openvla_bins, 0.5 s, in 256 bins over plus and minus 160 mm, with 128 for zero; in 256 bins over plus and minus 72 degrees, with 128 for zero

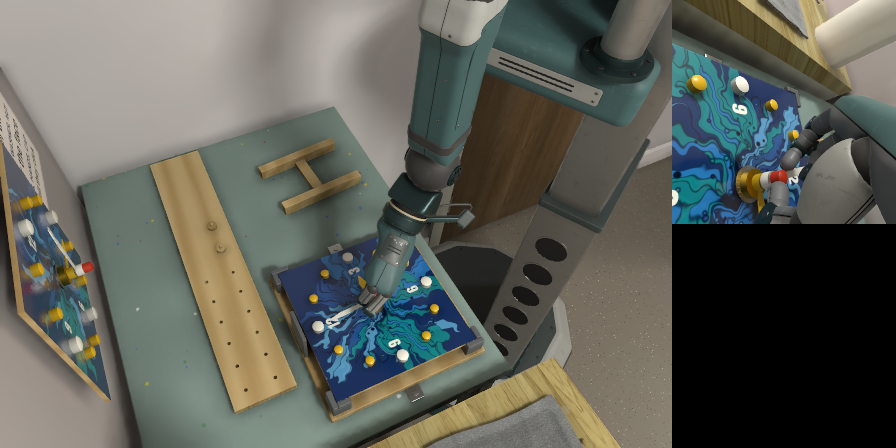R 56 113 877, -25 52 81, -37 73 -58, 6, tips 17 32 106, 18 62 108, 7 43 72. Base. Camera 840, -1 -60 -80

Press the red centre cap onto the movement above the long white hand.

128 122 120 122 154 135 0 128 132 127 128 122 128 128 128 129 128 128 128
